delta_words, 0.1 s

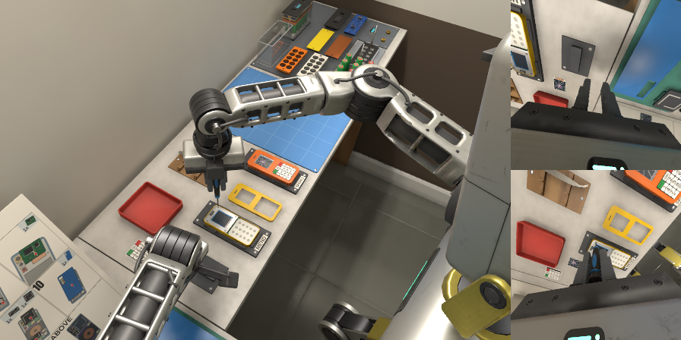R -62 653 464, 0 100 0, 99 0 13, 16. L -118 698 273, -10 98 18, -47 11 -87, 20. Base. Camera 759, 2 79 61, 100 -3 0

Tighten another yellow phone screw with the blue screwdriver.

R right 1 down 6 cw 30 close 16 L right 0 tipaway 0 B500500500
